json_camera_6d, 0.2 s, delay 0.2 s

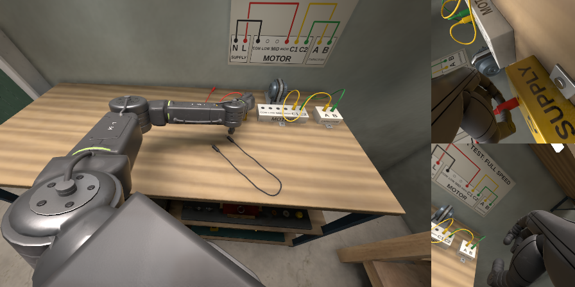R 348 -95 217, 12 31 94, 27 -92 27, 13, tips 14 21 90, 14 58 91, 5 37 62, -8 34 55, -18 33 50. L 106 -176 663, -24 -43 87, -97 20 -17, 2, tips 15 -29 90, 15 -49 92, 6 -38 53, -9 -36 47, -19 -35 42. Base. Head 32 50. Camera 450, 0 -64 -77
{"right": {"position": [0.348, -0.095, 0.217], "rotation": [-0.956, -0.225, 0.190, 0.271, -0.925, 0.267], "gripper": 0.013, "thumb": [0.014, 0.021, 0.090], "index": [0.014, 0.058, 0.091], "middle": [0.005, 0.037, 0.062], "ring": [-0.008, 0.034, 0.055], "little": [-0.018, 0.033, 0.050]}, "left": {"position": [0.106, -0.176, 0.663], "rotation": [0.103, 0.881, 0.462, -0.966, 0.199, -0.165], "gripper": 0.002, "thumb": [0.015, -0.029, 0.090], "index": [0.015, -0.049, 0.092], "middle": [0.006, -0.038, 0.053], "ring": [-0.009, -0.036, 0.047], "little": [-0.019, -0.035, 0.042]}, "base": [0.000, 0.000, 0.000], "head": [0.562, 0.872]}

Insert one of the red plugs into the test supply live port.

{"right": {"position": [0.348, -0.095, 0.217], "rotation": [-0.955, -0.224, 0.192, 0.270, -0.925, 0.267], "gripper": 0.013, "thumb": [0.014, 0.021, 0.090], "index": [0.014, 0.058, 0.092], "middle": [0.005, 0.037, 0.062], "ring": [-0.008, 0.034, 0.055], "little": [-0.018, 0.033, 0.050]}, "left": {"position": [0.105, -0.179, 0.663], "rotation": [0.102, 0.880, 0.465, -0.966, 0.200, -0.166], "gripper": 0.010, "thumb": [0.014, -0.022, 0.091], "index": [0.014, -0.055, 0.091], "middle": [0.006, -0.038, 0.054], "ring": [-0.009, -0.035, 0.048], "little": [-0.019, -0.035, 0.043]}, "base": [0.000, 0.000, 0.000], "head": [0.562, 0.872]}
